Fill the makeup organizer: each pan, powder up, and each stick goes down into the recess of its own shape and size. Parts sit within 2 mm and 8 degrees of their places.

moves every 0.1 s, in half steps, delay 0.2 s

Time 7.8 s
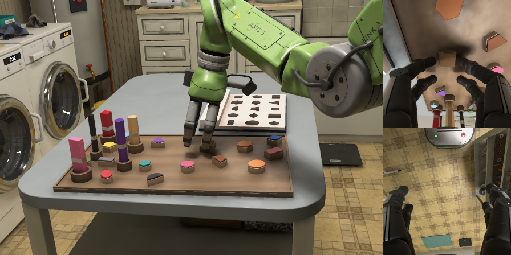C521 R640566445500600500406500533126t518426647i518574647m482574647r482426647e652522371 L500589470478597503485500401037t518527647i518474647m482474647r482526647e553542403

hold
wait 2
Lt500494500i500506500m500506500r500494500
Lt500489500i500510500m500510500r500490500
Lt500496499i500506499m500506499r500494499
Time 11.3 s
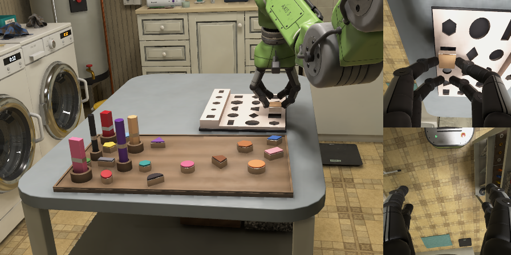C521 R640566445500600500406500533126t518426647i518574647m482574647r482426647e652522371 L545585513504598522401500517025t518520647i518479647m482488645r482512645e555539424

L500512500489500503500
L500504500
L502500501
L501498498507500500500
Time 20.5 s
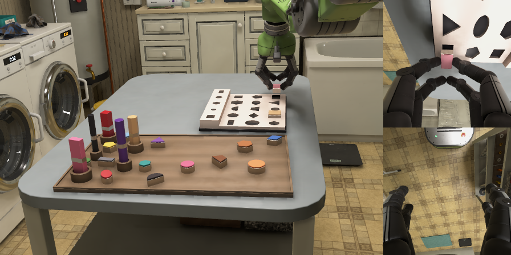C521 R640566445500600500406500533126t518426647i518574647m482574647r482426647e652522371 L551585548505595532401500517016t518515647i518483647m482491644r482506644e555524450

L501512498
L503504499
L503498499
L501496498507500500500
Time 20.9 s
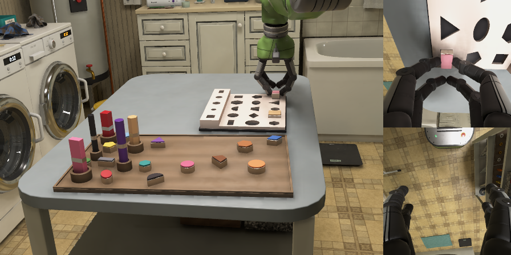C521 R640566445500600500406500533126t518426647i518574647m482574647r482426647e652522371 L551589548504598520402500518016t518515647i518483647m482491644r482506644e555516459

L501500494513500498500
L501500491518500497500
L501498491518500497500
L500498493
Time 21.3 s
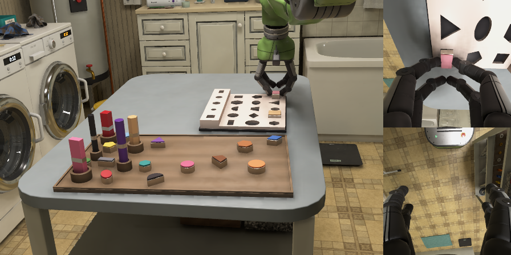C521 R640566445500600500406500533126t518426647i518574647m482574647r482426647e652522371 L551589548504597526402500518016t518515647i518483647m482491644r482506644e555519457

L500498496505500499500
hold
L501498498500500500500
hold
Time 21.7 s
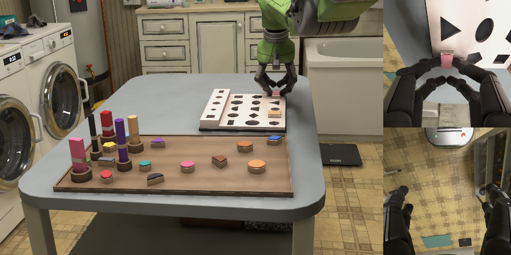C521 R640566445500600500406500533126t518426647i518574647m482574647r482426647e652522371 L551589548506594533402500518016t518515647i518483646m482491644r482506644e555525451

L500498496
L500498496
Lt500495499i500506499
Lt500498500i500502500
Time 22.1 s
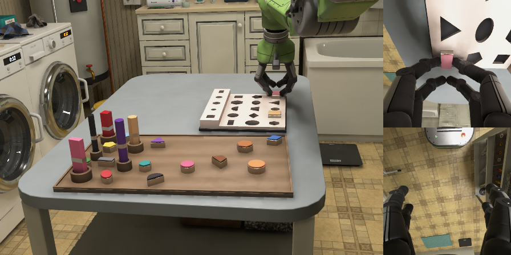C521 R640566445500600500406500533126t518426647i518574647m482574647r482426647e652522371 L551589548506595532402500518016t518515647i518483646m482491644r482506644e555525451

Lt500501500i500499500m500499500r500501500
Lt500502499m500498500r500502500
Lt500502499i500498499m500497500r500503500
Lt500502500i500497500m500497500r500503500
Lt500505500i500493500m500493501r500508501
Lt500512500i500487500m500486502r500516502
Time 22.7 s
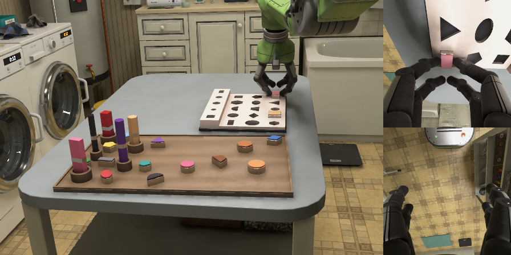C521 R640566445500600500406500533126t518426647i518574647m482574647r482426647e652522371 L551589548506595532402500518019t518517646i518482646m482490644r482508644e555525451

Lt500513500i500486500m500486502r500516502
Lt500507500i500488500r500512501
Lt500501500i500497500m500495501
Li500504500
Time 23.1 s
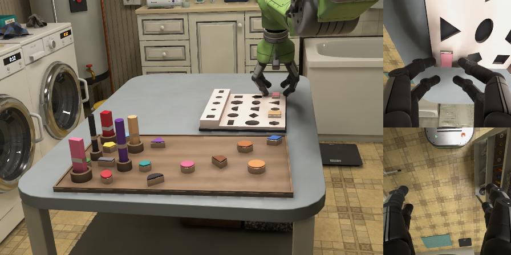C521 R640566445500600500406500533126t518426647i518574647m482574647r482426647e652522371 L551589548506595532402500518041t518527646i518470646m482478646r482521646e555525451

Lt500498500i500506500m500498500
hold
hold
L501496498
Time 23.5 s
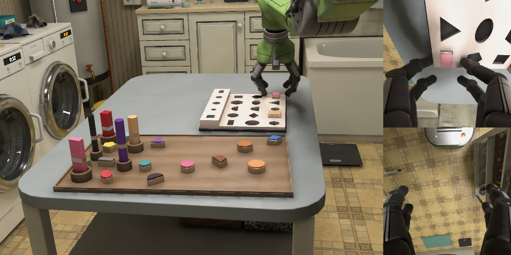C521 R640566445500600500406500533126t518426647i518574647m482574647r482426647e652522371 L551589548506595532402500518043t518529647i518469646m482473647r482527646e555525451

L502492497
L500478493
L499462483500504500500
L492454458500510500500
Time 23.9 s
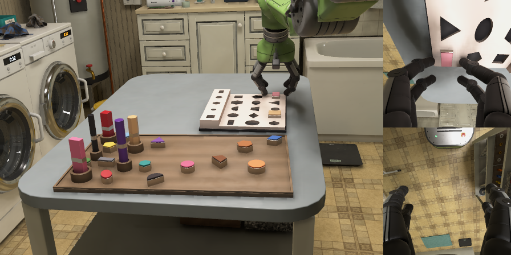C521 R640566445500600500406500533126t518426647i518574647m482574647r482426647e652522371 L551588548506595532402500518040t518528647i518471646m482472646r482527646e555525451

L486458426500518500500
L478472396500526500500e490548419
L473484377500532500500e490552408
L474496368498536499500e491548406
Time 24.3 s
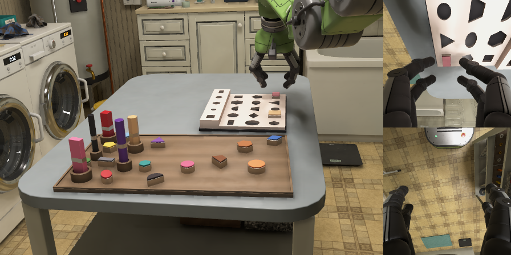C521 R640566445500600500406500533126t518426647i518574647m482574647r482426647e652522371 L549580537508594532404500526040t518528647i518471646m482472646r482527646e554528443

L474498368498536499500
L471502369497536501500
L471502369497536501500
L472502367498534499500
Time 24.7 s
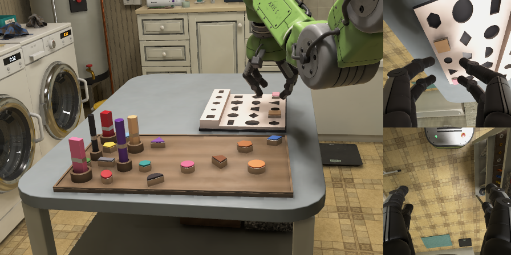C521 R640566444500600500406500533126t518426647i518574647m482574647r482426647e652522371 L543579511516594530413499549040t518528647i518471646m482472646r482527646e553539423

L474502368498534499500
L472502367497536501500
L471504369496536500500
L473506370497534498500
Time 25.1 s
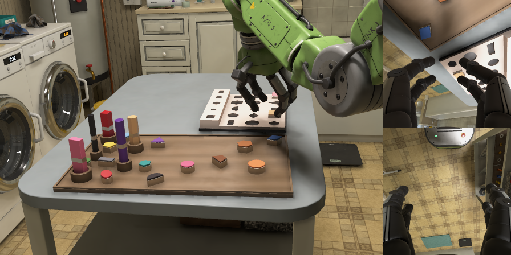C521 R640566445500600500406500533126t518426647i518574647m482574647r482426647e652522371 L537579484522594525427499568040t518528647i518471646m482472646r482527646e555542403

L473508374498532499500
L476510388497530501500
Re500502500 L480512404497526501500e531482472
L485516431498518499500
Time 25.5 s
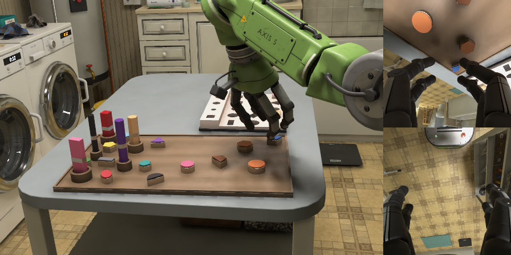C521 R640566445500600500406500533126t518426647i518574647m482574647r482426647e652522371 L532580457527594519445499583040t518528647i518471646m482472646r482527646e562541390

L492518455498512499500
L496512479
L498504492
hold
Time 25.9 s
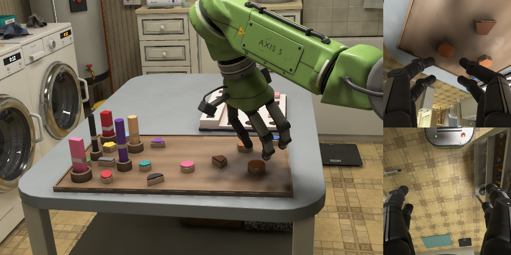C521 R640566444500600500406500533126t518426647i518574647m482574647r482426647e652523371 L529583445529594515455500589040t518528647i518471646m482472646r482527646e567540386

hold
L501510498
L499520497
L499518497
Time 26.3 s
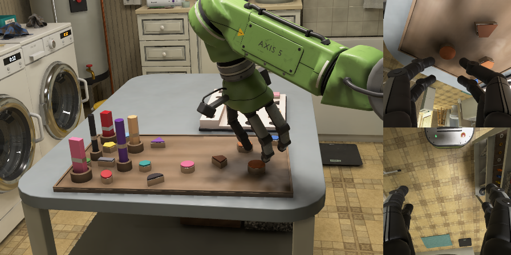C521 R640566445500600500406500533126t518426647i518574647m482574647r482426647e652523371 L529584445529594515455500589040t518528647i518471646m482472646r482527646e567540385

L499512497
L501510498
L501512498
L501510498
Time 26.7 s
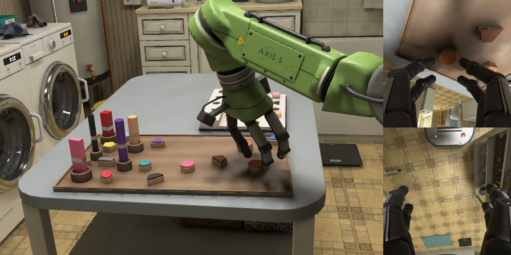C521 R640566445500600500406500533126t518426647i518574647m482574647r482426647e652523371 L529587444529594515455500589040t518528647i518471646m482472646r482527646e567541385

L501508498
hold
hold
hold
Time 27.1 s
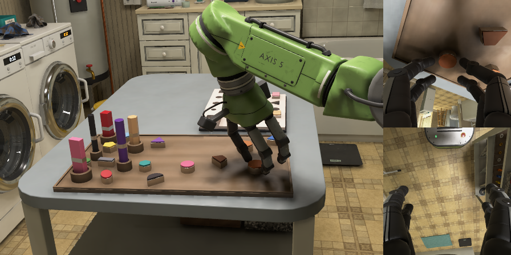C521 R640566445500600500406500533126t518426647i518574647m482574647r482426647e652523371 L529590445529594515455500589040t518528647i518471646m482472646r482527646e568542385

Lt500495500i500505500m500505500r500495500
Lt500490500i500511500m500511500r500490500
Lt500497499i500504499m500504499r500496499
Lt500495498i500507498m500507498r500493498
Lm500505498
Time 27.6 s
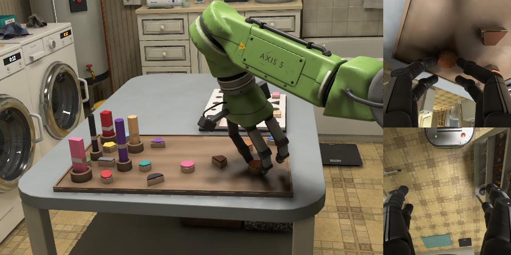C521 R640566445500600500406500533126t518426647i518574647m482574647r482426647e652523371 L529590445529594515455500589029t518522647i518477647m482478646r482522646e568542385

Lt500494499i500507499m500506499r500494499
L500488500
L501472503r500498500
L502458520500492500500i500508498
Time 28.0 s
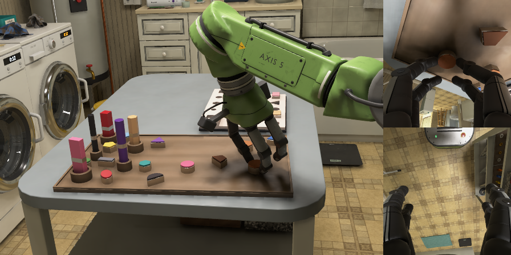C521 R640566445500600500406500533126t518426647i518574647m482574647r482426647e652523371 L529589445529594515455500589028t518521646i518477646m482484644r482516644e568542385

L504452544500484500500t500496499
L506460576500474500500
L506474604500464500500
L508488619500456500500
